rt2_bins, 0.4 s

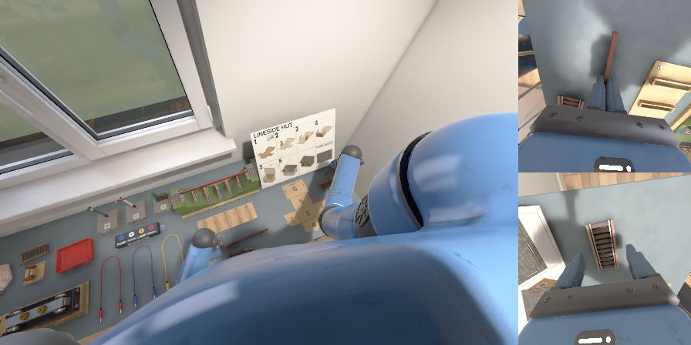R 374 -524 50, 0 0 -100, -100 -8 0, 74. L 274 100 15, 0 0 -100, 100 1 0, 7. Base. Camera 92 -24 919, 45 -18 -87, -36 -93 0

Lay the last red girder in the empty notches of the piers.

0 128 128 128 128 128 128 53 128 128 132 128 128 128 254 128 128 128
